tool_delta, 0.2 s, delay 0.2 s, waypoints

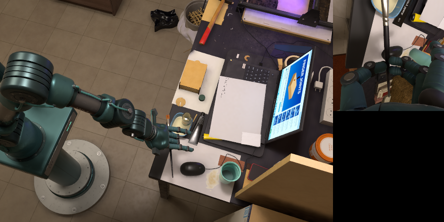R 10 1174 341, 48 87 -5, 87 -48 10, 3, tips 0 -13 128, 35 81 144, 12 8 131, -12 8 131, -35 81 144. Camera 1296, 0 92 38, 100 0 0

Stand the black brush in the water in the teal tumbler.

R446590464464484451497t500505497i500498501m500495498r500495498l500498501
